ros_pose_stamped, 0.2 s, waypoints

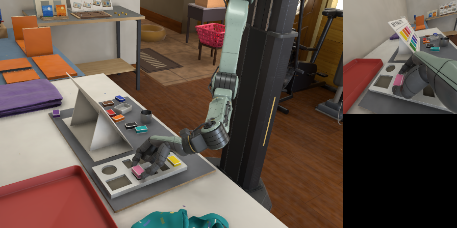R 665 320 49, 74 5 -67, 7 -100 0, 25, tips 20 26 148, 20 86 150, 8 54 76, -14 52 67. Base. Camera 1016 1057 689, -46 -75 -47, -87 49 6
pose: {position: {x: 0.6651, y: 0.3202, z: 0.0487}, orientation: {x: -0.913, y: -0.035, z: -0.407, w: 0.014}}
gripper: {position: 0.0248}
thumb: {thumb_x: 0.0196, thumb_y: 0.0264, thumb_z: 0.1484}
index: {index_x: 0.0196, index_y: 0.0863, index_z: 0.1495}
middle: {middle_x: 0.0082, middle_y: 0.0543, middle_z: 0.0762}
ring: {ring_x: -0.0136, ring_y: 0.0522, ring_z: 0.0669}
base: {forward: 0.0000, left: 0.0000, turn_left: 0.000}

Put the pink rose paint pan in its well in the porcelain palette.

pose: {position: {x: 0.6651, y: 0.3203, z: 0.0434}, orientation: {x: -0.913, y: -0.035, z: -0.407, w: 0.015}}
gripper: {position: 0.0093}
thumb: {thumb_x: 0.0207, thumb_y: 0.0383, thumb_z: 0.1463}
index: {index_x: 0.0211, index_y: 0.0749, index_z: 0.1476}
middle: {middle_x: 0.0082, middle_y: 0.0539, middle_z: 0.0764}
ring: {ring_x: -0.0136, ring_y: 0.0523, ring_z: 0.0668}
